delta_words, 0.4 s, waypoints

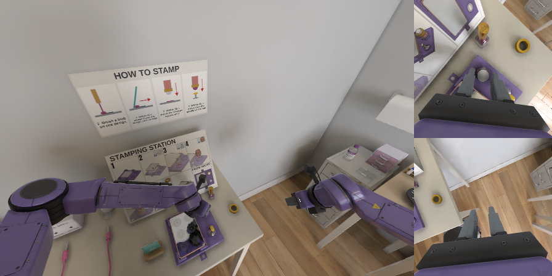R 326 547 310, -9 91 40, 98 0 22, 27. L -20 626 323, 21 93 31, 82 0 -57, 37. Base. Camera 1465, 0 62 78, 100 0 0

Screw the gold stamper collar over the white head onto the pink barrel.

R left 7 away 2 tipnear 1 L left 1 up 8 near 1 tipaway 0 open 4 B500500500
